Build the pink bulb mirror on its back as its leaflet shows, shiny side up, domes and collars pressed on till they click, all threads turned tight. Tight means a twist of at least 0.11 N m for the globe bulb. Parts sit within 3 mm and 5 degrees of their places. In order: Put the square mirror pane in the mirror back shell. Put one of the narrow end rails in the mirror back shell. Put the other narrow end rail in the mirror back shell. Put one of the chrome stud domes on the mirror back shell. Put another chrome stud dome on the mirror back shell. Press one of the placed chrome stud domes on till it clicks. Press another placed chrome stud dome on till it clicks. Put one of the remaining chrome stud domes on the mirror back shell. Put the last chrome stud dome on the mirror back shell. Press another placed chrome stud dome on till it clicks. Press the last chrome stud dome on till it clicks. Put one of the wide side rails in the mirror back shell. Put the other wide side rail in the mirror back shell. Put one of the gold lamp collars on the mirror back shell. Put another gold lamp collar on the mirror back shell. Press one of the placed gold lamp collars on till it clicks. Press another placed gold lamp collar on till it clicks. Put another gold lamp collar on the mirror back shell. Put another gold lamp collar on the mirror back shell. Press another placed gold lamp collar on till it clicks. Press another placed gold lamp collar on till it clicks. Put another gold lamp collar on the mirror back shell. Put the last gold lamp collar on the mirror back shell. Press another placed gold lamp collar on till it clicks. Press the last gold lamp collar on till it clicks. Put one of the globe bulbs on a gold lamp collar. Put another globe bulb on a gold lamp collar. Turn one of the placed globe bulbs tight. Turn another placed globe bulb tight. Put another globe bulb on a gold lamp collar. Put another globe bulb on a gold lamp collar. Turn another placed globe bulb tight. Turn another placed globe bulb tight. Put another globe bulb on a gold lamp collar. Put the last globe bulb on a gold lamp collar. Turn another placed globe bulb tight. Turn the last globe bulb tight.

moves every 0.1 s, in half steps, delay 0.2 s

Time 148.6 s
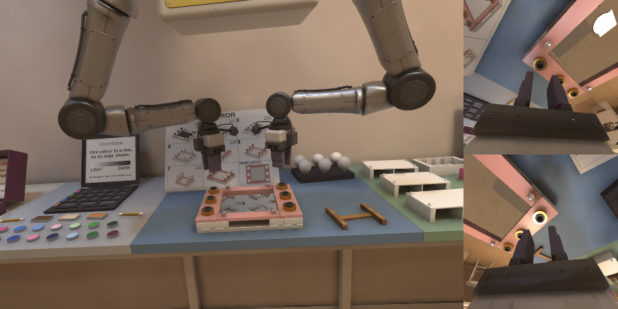C513 R538560455500600500563500578028e617506433 L485560458500600500551500414028e409509430

B503446461
B505449463
B505459470
B503474481
hold
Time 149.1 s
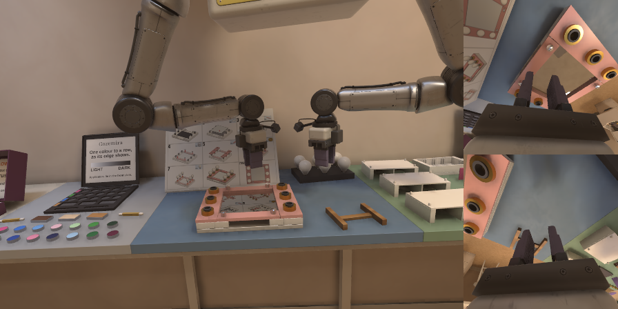C513 R572560450501600500573499569028e646506418 L519560460500600500539499408028e438509442

hold
hold
hold
hold
hold
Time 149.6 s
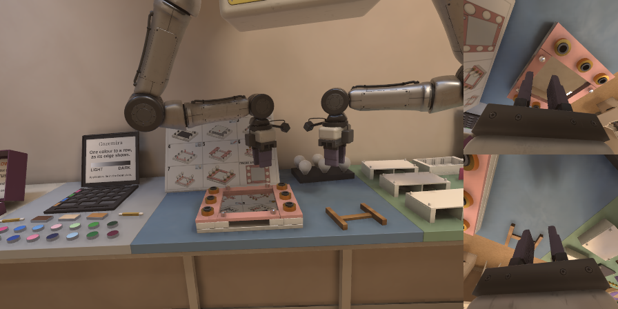C513 R573560449500600500573500568028e648506416 L521560460500600499538499407028e441509443

hold
hold
R509502524500490500532
R519504552500478500500 L503500503500500500532
R526506575500470500500 L522502520500504500500
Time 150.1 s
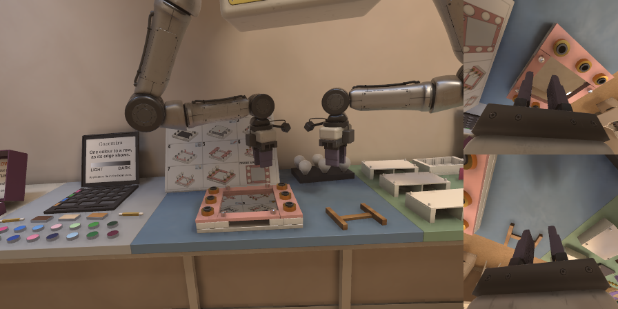C513 R574560450500600500571500570028e648506417 L521560459500600499538499407028e441509443

R529508583500466500500 L545506537500508500500
R533506589500464500500 L562510552500510500500
R533506589500464500500 L571510562500512500500
R531508588500464500500 L576510566500514500500
R530508585500464500500 L577510564500514500500
